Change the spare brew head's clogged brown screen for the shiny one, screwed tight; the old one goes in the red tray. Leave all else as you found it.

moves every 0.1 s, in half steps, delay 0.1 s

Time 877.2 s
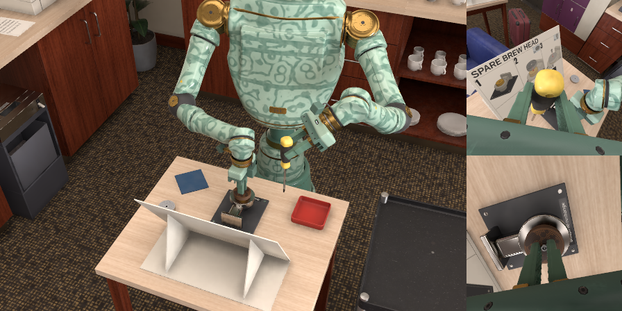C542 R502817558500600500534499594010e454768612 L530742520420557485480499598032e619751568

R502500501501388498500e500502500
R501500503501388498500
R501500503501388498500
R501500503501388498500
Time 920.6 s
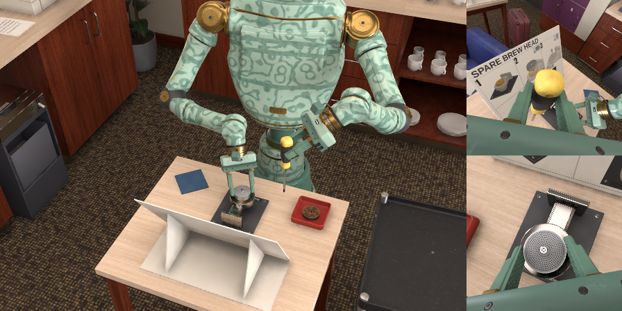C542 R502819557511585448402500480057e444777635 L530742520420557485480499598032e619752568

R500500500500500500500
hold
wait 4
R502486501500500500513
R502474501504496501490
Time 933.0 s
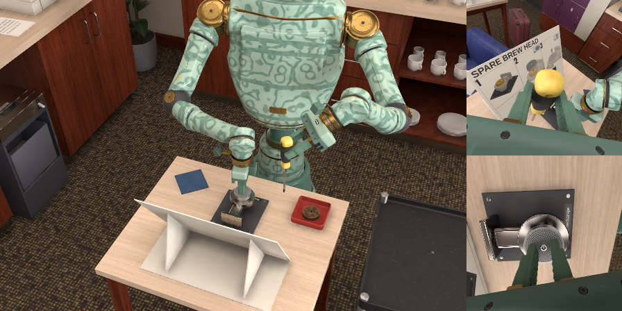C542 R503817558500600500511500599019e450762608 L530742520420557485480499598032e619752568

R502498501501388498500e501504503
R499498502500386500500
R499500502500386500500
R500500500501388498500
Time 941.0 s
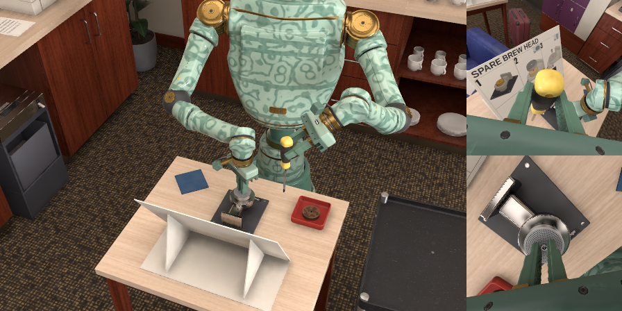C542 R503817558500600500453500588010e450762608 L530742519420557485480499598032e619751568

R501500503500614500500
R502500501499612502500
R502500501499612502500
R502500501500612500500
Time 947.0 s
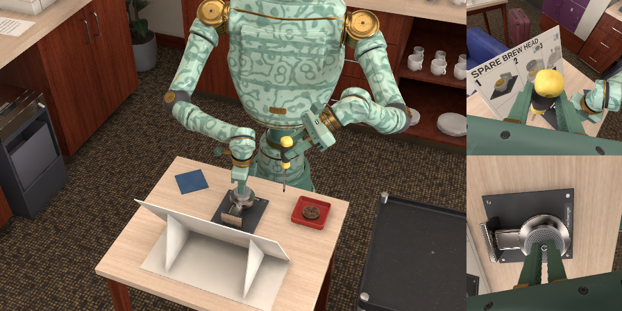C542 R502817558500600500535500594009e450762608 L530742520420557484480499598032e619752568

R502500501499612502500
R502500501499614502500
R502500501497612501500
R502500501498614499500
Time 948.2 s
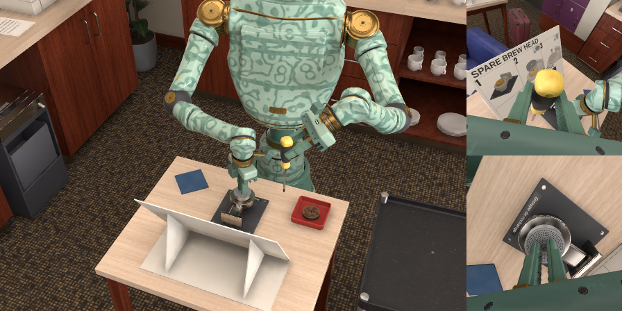C542 R503817558500600500541500409009e451763608 L530742520420557485480499598032e619752568

R500492500
R499486502
R499482502
hold
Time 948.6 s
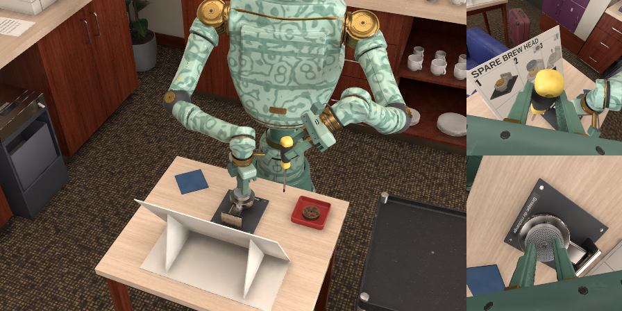C542 R503816558500600500539500408024e450762608 L530742519420557485480499598032e619752568

R500496500
hold
hold
R502490501500508494500
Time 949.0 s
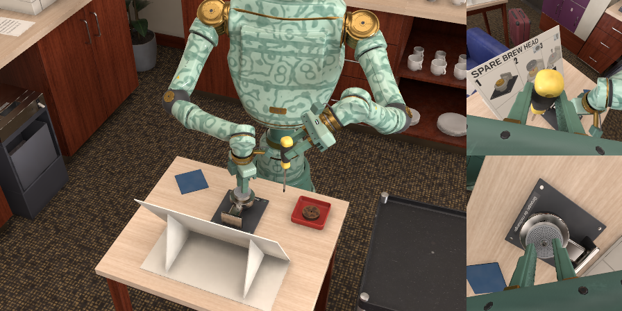C542 R503814558500600500540500408024e450761608 L530742519420557485480499598032e619752568

R502480501499514485500 L499500502
R499476504500520478500 L494504511500498500500
R495478507500524477500 L485512524500494500500
R490482509501526475500 L469524542500488500500
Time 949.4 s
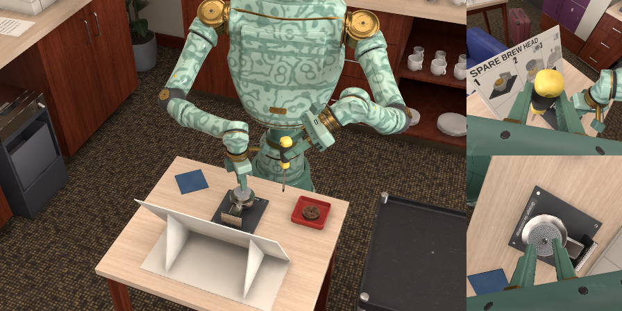C542 R503811558509600500531497405024e446761610 L530742520420557484480499598032e619752568

R485488511499524474500e467516543 L459536557500486500500
R481492512499524474500 L451542567500484500500
R480494514500526472500 L450544571500484500500
R477494515502526473500 L450546571502484501500e466550534
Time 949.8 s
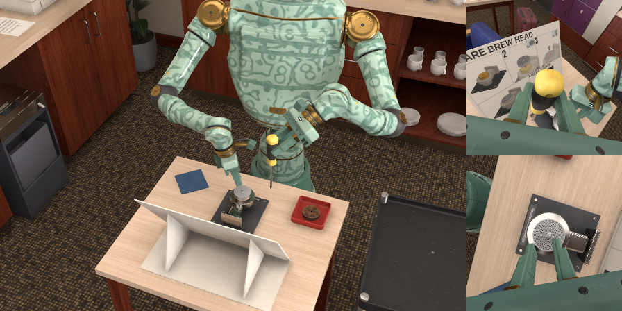C542 R499808561530595495509492401024e439763618 L521751533422557474468499595032e617759572

R475496514501526475500 L450546571502484501500
R475496514499524474500 L450546571500484500500
R475496514499524474500 L450546571500484500500
R476494512500526472500 L451546569500484500500
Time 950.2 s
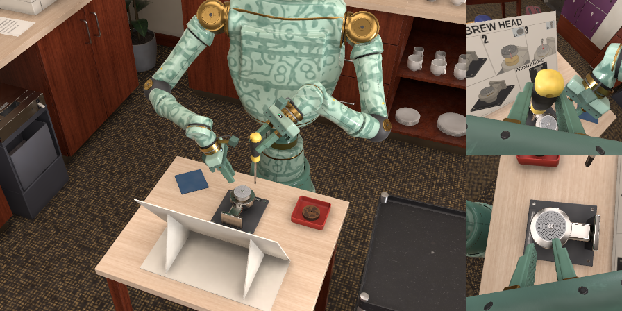C542 R494807563546588488489492401024e432765630 L510760548426557465457499590032e609770580

R474494512500526472500 L455546562500484500500
R474494512501526475500 L468542546500488500500
R474494512501524475500 L481540527500494500500
R479494509500520478500 L493536512
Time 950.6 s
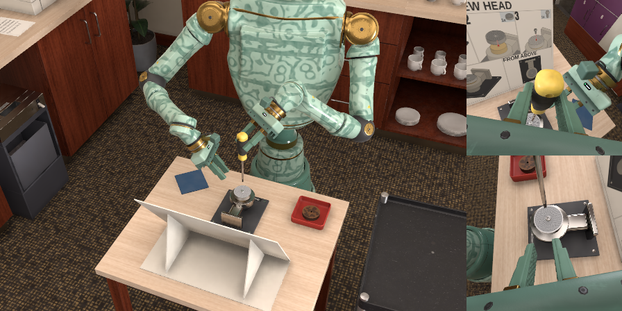C542 R488805566560577478469497405024e426765643 L501770559429557458448499586032e600779590

R485494507500516483500 L499530504
R490496505499510491500 L502518501
hold
L502500501500498500500
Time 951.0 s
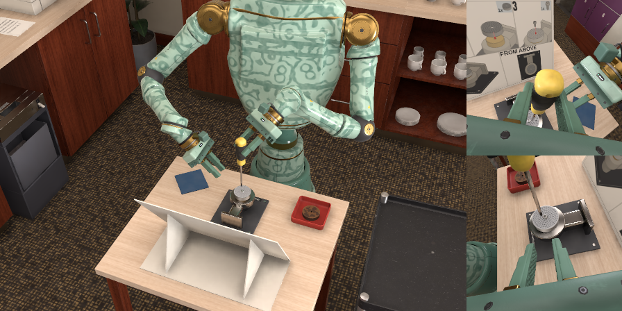C542 R485805567565571472460500408024e424765650 L501775560429557458448499585032e601781593

hold
L500498500
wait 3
L500498500
hold
hold
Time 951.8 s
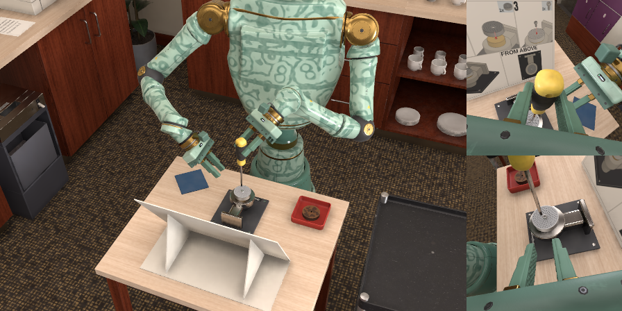C542 R485805567565571472460500408024e424765651 L501775560430557457447499585032e601781593

hold
L503502499
L503508497498500499500
L504510495
L504510495498500499500
L503510497
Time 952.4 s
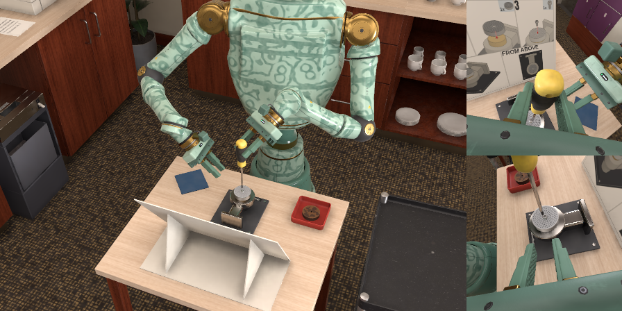C542 R485805567565571472460500408024e424765651 L501777559430557457447500585032e602781594

L501510498
L500510500
L502510501
L502512501
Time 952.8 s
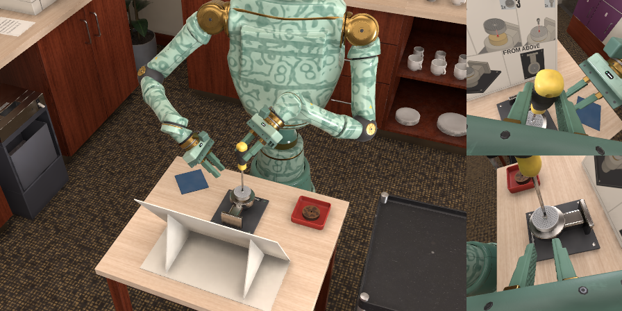C542 R485805567565571472460500408024e424765651 L501779559430557457447500585032e603781594

L500498500500500500500
L501500498501500498500
hold
hold
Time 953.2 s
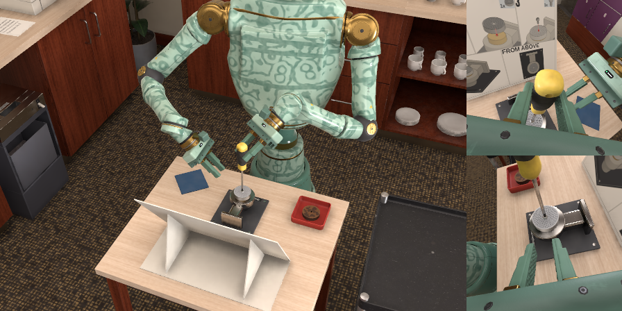C542 R485805567565571472460500408024e424765651 L501779559429557457448499585032e603781594

hold
hold
L500492500499500497500
L500486500
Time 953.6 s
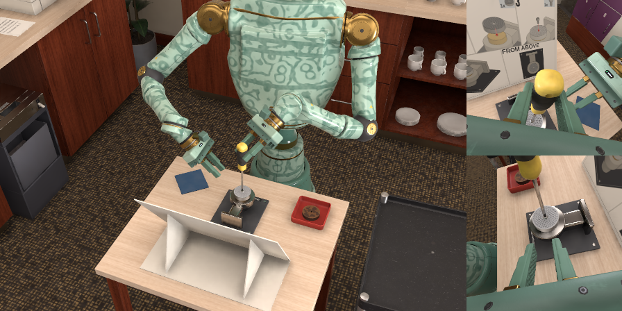C542 R485805567565571472460500408024e424765651 L501779559429556457448499585032e603781594

L502480501
L502484501
L500490500
hold
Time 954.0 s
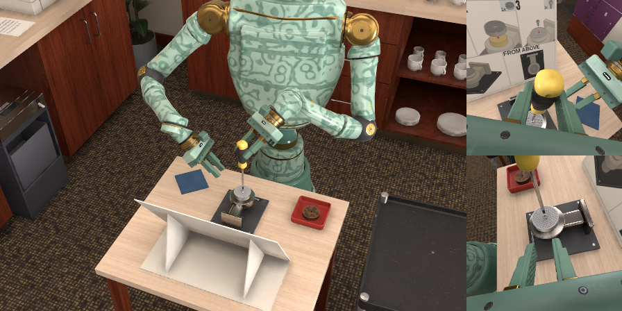C542 R485805567565571472460500408024e424765651 L502776559430557457448500585032e602781593

hold
hold
hold
R500500496500492500500
R497500490500484500500
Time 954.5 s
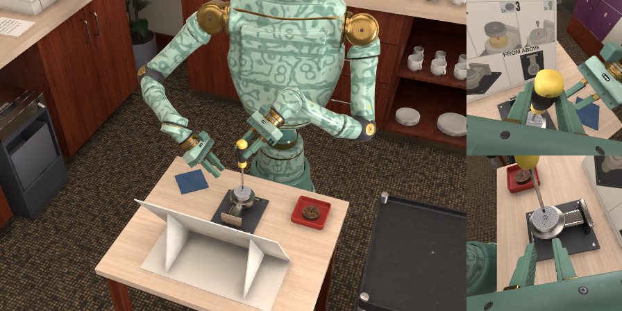C542 R485805567565571472460500408024e424765651 L501776559430557457448500585032e602781593

R497500484500476500500
R497498480500472500500
R495498479500470500500
R494500481500468500500
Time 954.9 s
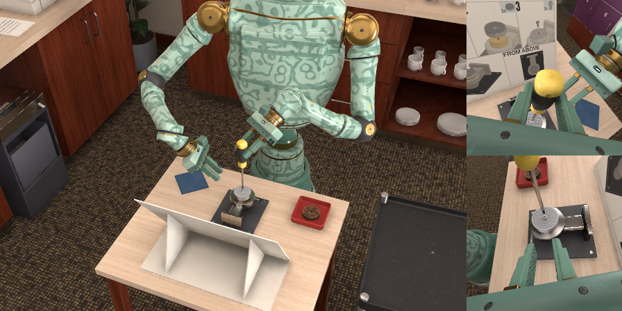C542 R484805564568571482475500403024e425765643 L501776559430557457448500585032e602781593

R493500478500468500500
R493498478500470500500
R496498483500474500500
R496498488500480500500
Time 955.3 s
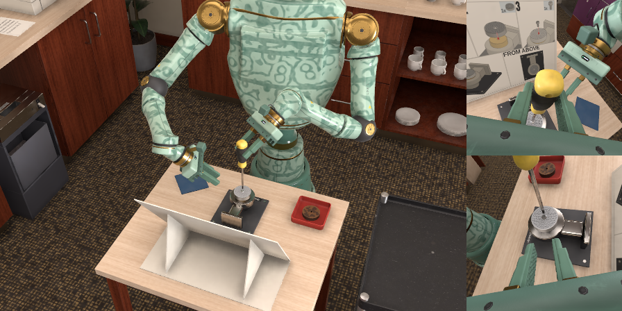C542 R483805559571571498498500400024e429763631 L501776559430557457448500585032e602781593

R498498495499490502500
R500500500499496502500
hold
R500500500
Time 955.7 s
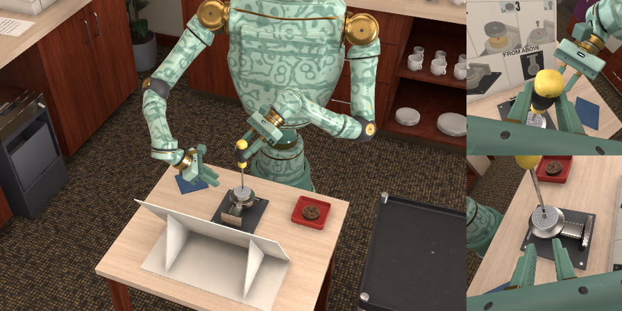C542 R482805558570571505508500400024e431762626 L501776559430557457448500585032e602781593

hold
L501502503
L501508503
L499510502
L499510502
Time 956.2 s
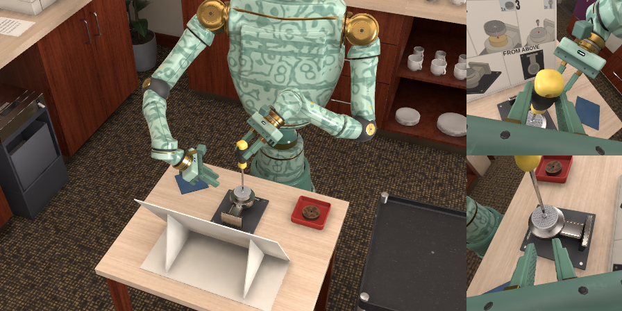C542 R482805558570571505508500400024e431762626 L501777559430557457448500585032e602781593

L499512502
L502512501
L502512501
L500496500
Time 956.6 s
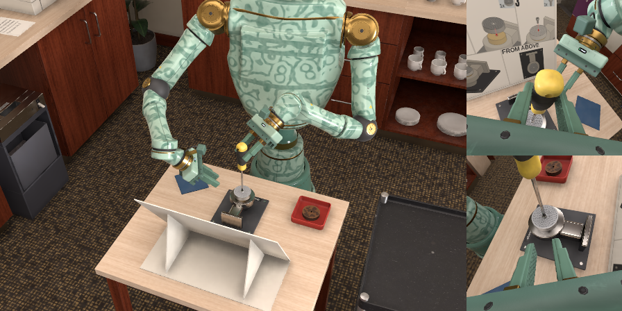C542 R482805558570571505508500400024e431762626 L501779559429556457448500585032e603781594

hold
hold
hold
hold
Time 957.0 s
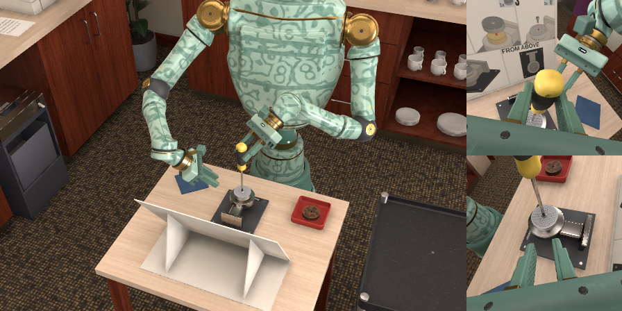C542 R482805557570571505508500400024e431762626 L501779559430557457448500585032e602781594

hold
L502502501
L502510501
L502518501
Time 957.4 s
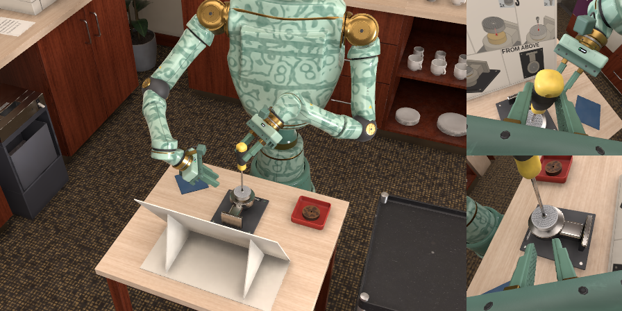C542 R482805558570571505508500400024e431762626 L501779559430557457448500585032e603781594

L500522500
L499522497501506498500
L499522497503516497500
L499520497503524497500
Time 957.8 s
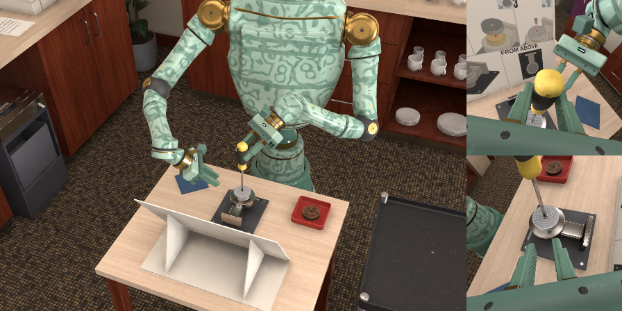C542 R482805558570571505508500400024e431762626 L502779560428555457449500586032e604781594

L498520499501528496500
L498520499500530496500
L498520499500530496500
L498518499500530496500
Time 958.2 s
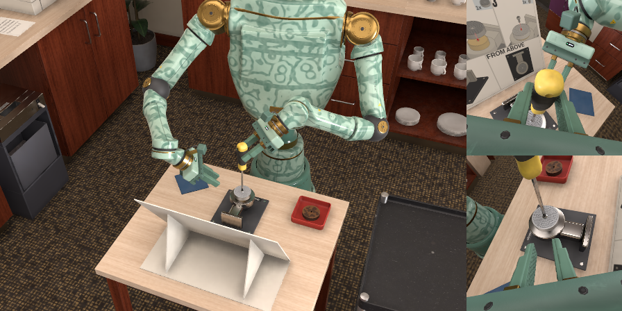C542 R482805558570571505508500400024e431762626 L501779560421555474469500595032e610776588

L498520499500530496500
L500520500500530496500
L500520500500530496500
L501520498500530496500
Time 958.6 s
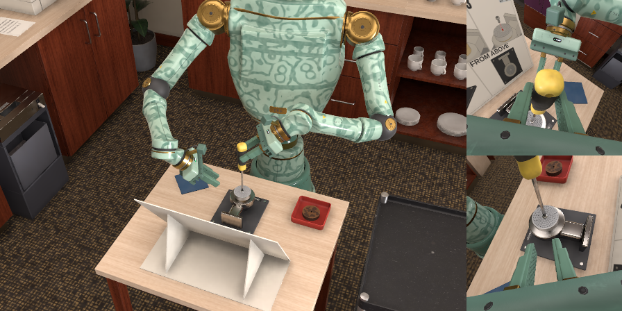C542 R482805558570571505508500400024e431762626 L501780560417555492490499599032e614770581

L501520498498530495500
L500520500498526495500
L500522500498518495500
L501522498498514495500
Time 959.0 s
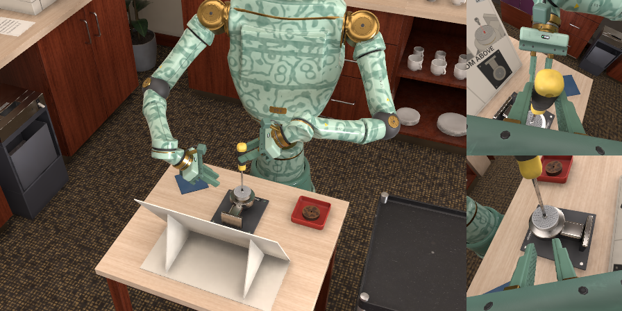C542 R482805558570571505508500400024e431762626 L501780560417555506506499600032e615765577

L503522499496512494500
L500520500496512494500
L501520498496514494500
L503522499497514497500
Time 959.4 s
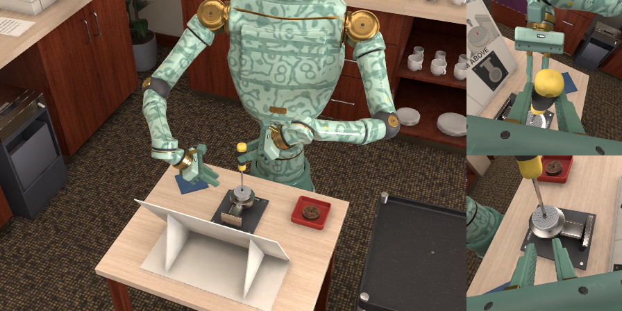C542 R482805558570571505508500400024e431762626 L501780560418555513514499599032e614764575

L503522499497512497500
L500520500495512496500
L500520500496514494500
L501522498496514494500
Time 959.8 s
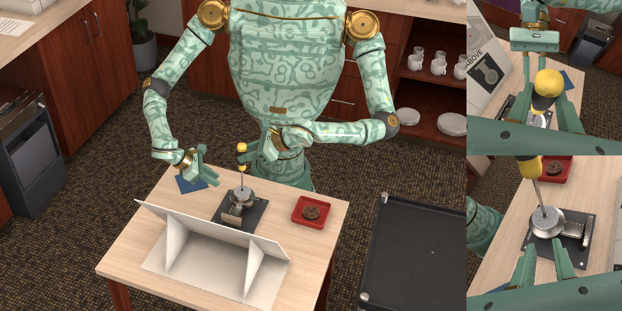C542 R482805558570571505508500400024e431762626 L501780560418555518521499598032e613763574

L501522498495514496500
L503522499495518496500
L502520501495524496500
L500520500495526496500
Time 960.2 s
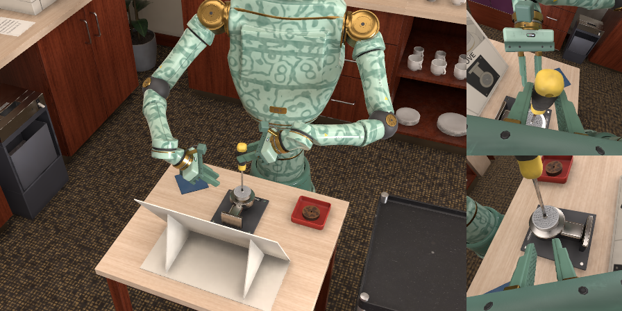C542 R482804558570571505508500400024e431762626 L501780560420554526531499595032e611762573

L500522500495520496500
L502522501495516496500
L502520501493514495500
L499500497500498500500
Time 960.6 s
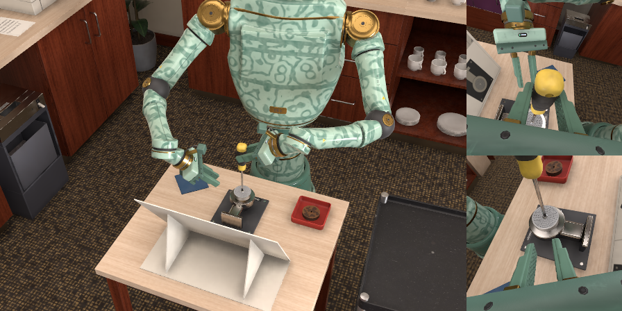C542 R482804558570571505508500400024e431762626 L501780560424555534540498592032e608760571

hold
hold
hold
hold
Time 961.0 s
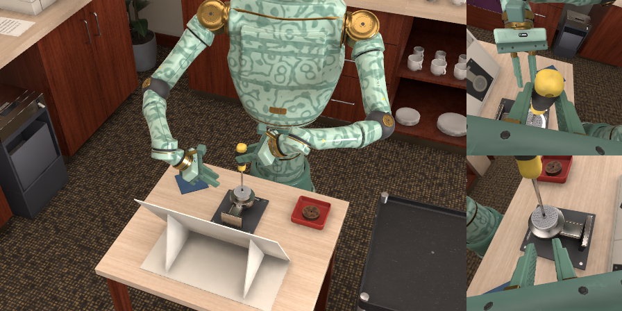C542 R482805558570571505508500400024e431762626 L501780560424555534539498592032e608760571

L500486500
L501470498
L504458495
L509462493498502499500
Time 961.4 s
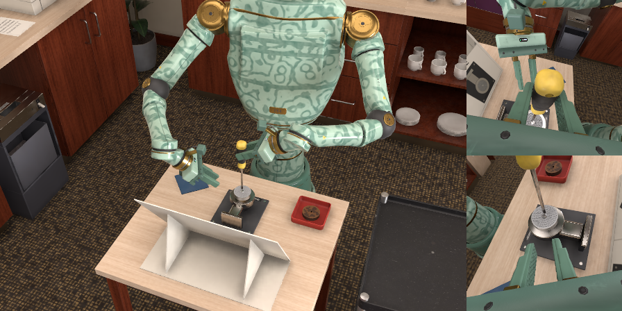C542 R482805558570571505508500400024e431762626 L501776560423555534539498592032e609759570

L514474486485512494500
L520490480472522489500
L530506473464528487500
L538518467461530485500
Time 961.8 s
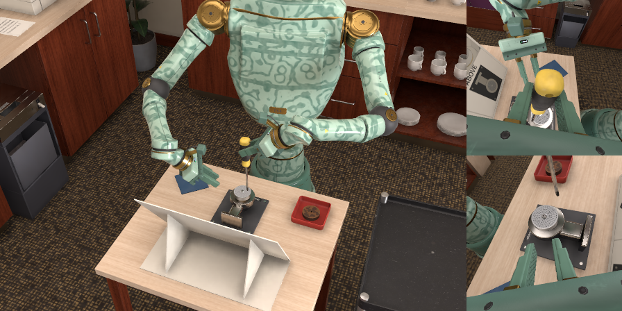C542 R482805558570571505508500400024e431762626 L505772556430563533549509587032e608753567

L546526464460532483500
L551530461458532482500
L556534464455534483500
L564540466451536482500
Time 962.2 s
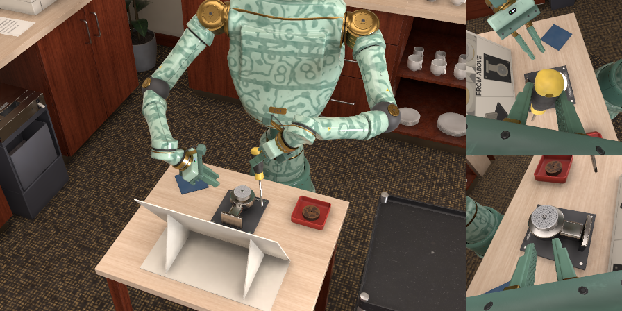C542 R482805558570571505508500400024e431762626 L515778548446580526570525567032e609747564

L572546467449538481500
L579550466450538479500
L586554460448538478500
L586556453449538481500
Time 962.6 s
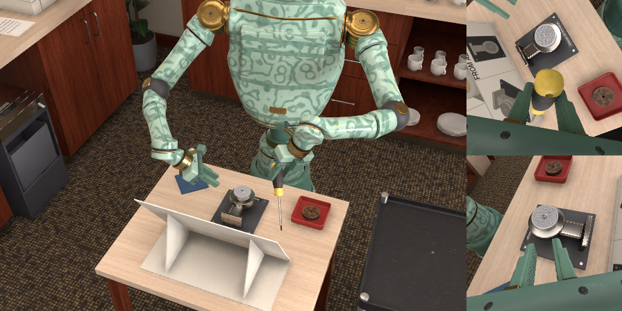C542 R482805558570571505508500400024e431762626 L531788540464593507589532532032e615747565

L580562447449538481500
L570568439449536481500
L548572428453534482500
L528572421457530484500
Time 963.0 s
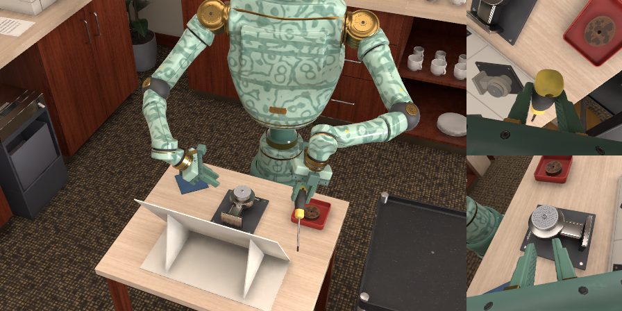C542 R482805558570571505508500400024e431762626 L547802528475595481597524495032e625751570

L512574417461528485500
L504574416463528486500
L502572422464526489500
L502568432467522490500
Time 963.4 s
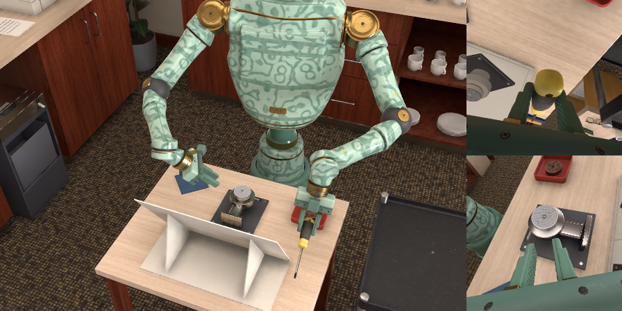C542 R482805558570571505508500400024e431762626 L550818510479590461594508468032e621757572

L500562455479514494500
L496554477
L495546492
L496536499
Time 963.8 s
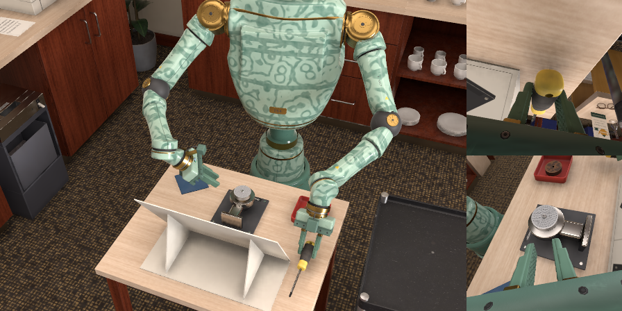C542 R482805558570571505508500400024e431762626 L550831502479585452591499459032e614761573

L497520501497498501500
hold
hold
hold
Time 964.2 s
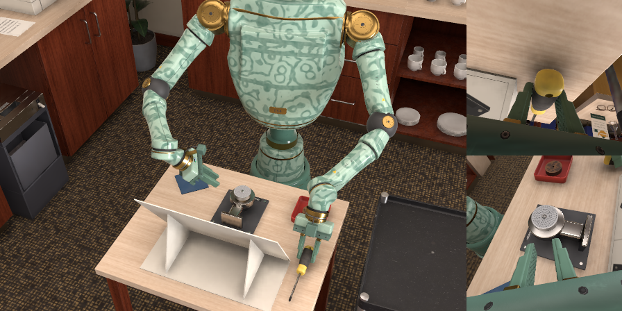C542 R482805558570571505508500400024e431762626 L550835501479585451592499460032e611763574

L500500500
L500504500
L499508502
L499510502
L502510501
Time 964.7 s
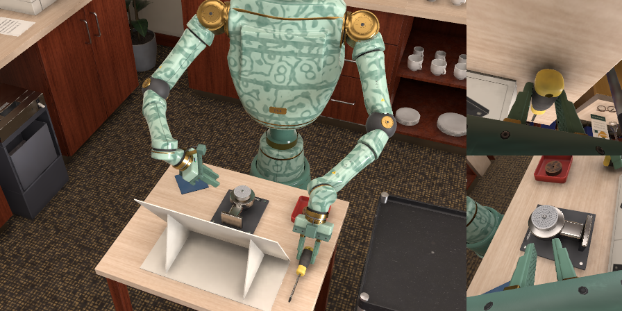C542 R482805558570571505508500400024e431762626 L549836501479585451592500460032e611763574

L502510501
L501508503
L500498500
hold
